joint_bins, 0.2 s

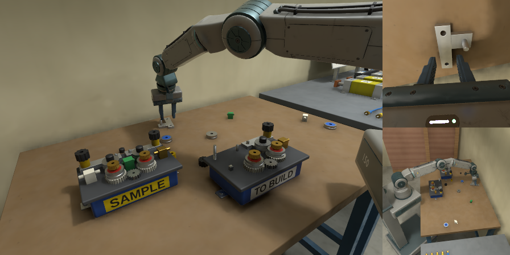R joints 16 78 -22 36 16 53 25, 761 -321 35, 18 -23 -96, 77 63 0, 37. Torso joints 557. Base. Camera 345 397 359, 36 -83 -42, -92 -38 -5

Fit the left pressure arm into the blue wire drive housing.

128 130 129 131 129 121 127 86 128 128 128 128
